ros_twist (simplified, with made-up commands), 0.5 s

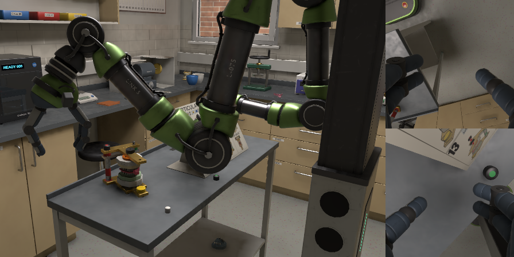R 424 -163 99, 3 -2 -100, -76 -65 0, 53, tips 0 -35 145, 12 35 147, -12 34 146. L 387 458 333, 0 0 -100, 40 91 0, 60, tips 0 39 145, 12 -38 146, -12 -38 147. Base. Camera -229 887 590, 52 -80 -29, -83 -55 2

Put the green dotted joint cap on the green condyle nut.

right_twist: {linear: {x: -0.070, y: -0.075, z: -0.054}, angular: {x: 0.02, y: 0.05, z: 0.11}}
right_gripper: {position: 0.053}
right_thumb: {thumb_x: 0.000, thumb_y: 0.000, thumb_z: 0.000}
right_index: {index_x: 0.000, index_y: 0.000, index_z: 0.000}
right_middle: {middle_x: 0.000, middle_y: 0.000, middle_z: 0.000}
left_twist: {linear: {x: 0.001, y: 0.000, z: 0.000}, angular: {x: 0.00, y: 0.00, z: 0.00}}
left_gripper: {position: 0.060}
left_thumb: {thumb_x: 0.000, thumb_y: 0.000, thumb_z: 0.000}
left_index: {index_x: 0.000, index_y: 0.000, index_z: 0.000}
left_middle: {middle_x: 0.000, middle_y: 0.000, middle_z: 0.000}
cmd_vel: {linear: {x: 0.000, y: 0.000}, angular: {z: 0.000}}
